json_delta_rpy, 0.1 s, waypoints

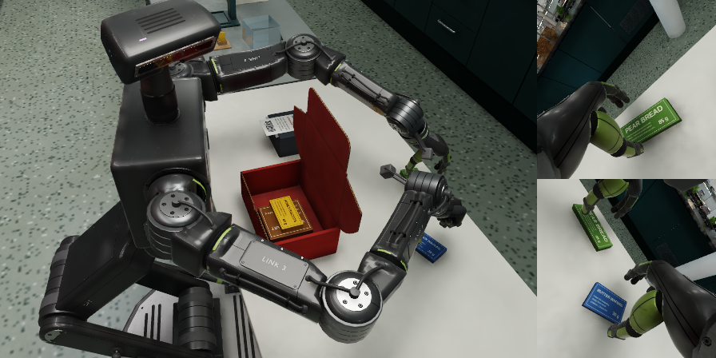R 596 -135 70, 4 -7 -100, 84 54 0, 84, tips 15 -3 124, 23 96 126, 6 97 125, -10 40 66, -22 39 60. L 658 59 66, -1 11 -99, -100 -7 0, 72, tips 15 -3 125, 24 -91 126, 6 -90 125, -10 -40 66, -21 -39 59. Base. Camera 127 -736 866, 10 71 -70, 99 -14 1

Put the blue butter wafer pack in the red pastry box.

{"right": {"position": {"x": -0.3, "y": 0.0, "z": -29.1}, "grip": 0.81, "thumb": {"thumb_x": 0.0, "thumb_y": 4.2, "thumb_z": 0.5}, "index": {"index_x": 0.0, "index_y": -0.9, "index_z": -0.5}, "middle": {"middle_x": 0.0, "middle_y": -3.6, "middle_z": 0.2}, "ring": {"ring_x": 0.1, "ring_y": -0.4, "ring_z": 1.6}, "little": {"little_x": 0.2, "little_y": 0.1, "little_z": -0.4}}, "left": {"position": {"x": 1.4, "y": 0.2, "z": -29.0}, "rotation": {"roll": 0.0, "pitch": 0.0, "yaw": -0.2}, "thumb": {"thumb_x": 0.0, "thumb_y": -0.3, "thumb_z": 0.0}, "index": {"index_x": -0.1, "index_y": -0.7, "index_z": -0.2}, "ring": {"ring_x": 0.0, "ring_y": -0.1, "ring_z": 0.1}, "little": {"little_x": 0.3, "little_y": 0.1, "little_z": -0.1}}, "base": {"forward": 0.0, "left": 0.1, "turn_left": 0.0}}
